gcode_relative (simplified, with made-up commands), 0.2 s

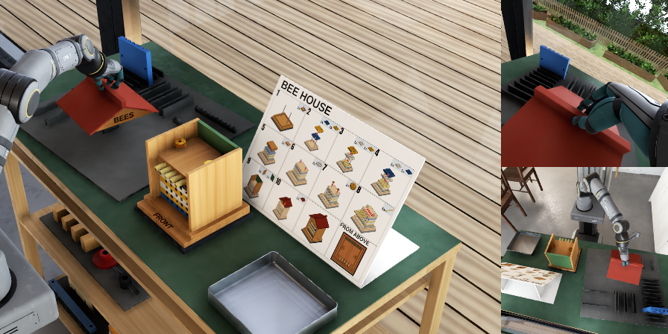R 579 365 153, -1 37 -93, 100 0 0, 8, tips 14 28 104, 18 48 106, 2 48 105. Base. Camera -183 -1114 1131, 51 61 -60, 77 -64 1

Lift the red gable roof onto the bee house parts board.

G91 G1 X0.4 Y18.4 Z-25.4 A-0.3 B0.3 C2.5 S0.0
